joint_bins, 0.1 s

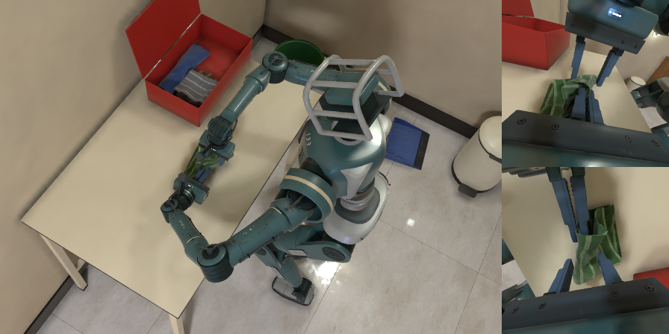R joints 90 -10 -89 78 -95 90 -5, 396 145 83, 8 0 -100, 100 5 8, 46. L joints 92 71 -123 101 -2 56 -119, 397 198 76, 0 -97 -24, -100 0 -1, 4. Torso joints 313. Base. Camera -70 940 1758, 18 -44 -88, -86 -50 7

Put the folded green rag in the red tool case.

127 132 128 135 125 124 136 116 128 128 128 128 128 128 128 13 128 128 128 128
